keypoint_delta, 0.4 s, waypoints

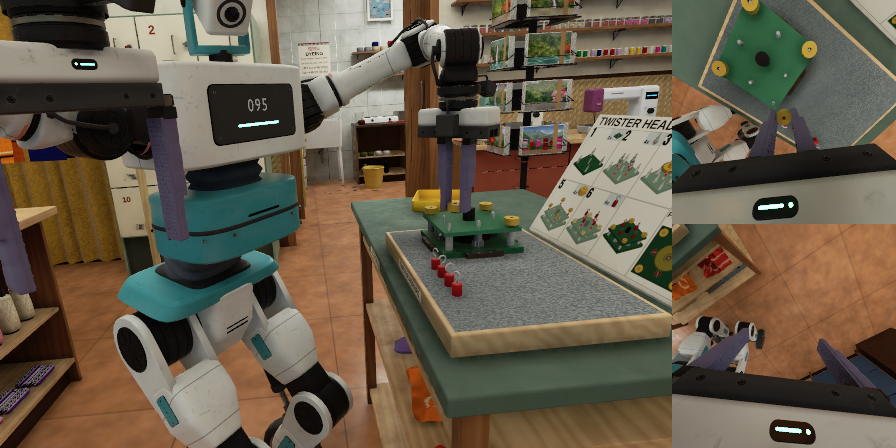R -208 115 361, 0 100 0, -57 0 -82, 128. L 202 191 750, 0 100 1, 73 1 -68, 26. Base. Camera 333, -2 28 96, 100 6 0

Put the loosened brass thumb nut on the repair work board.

R500500500 L506502446465501510536501488 B500500500
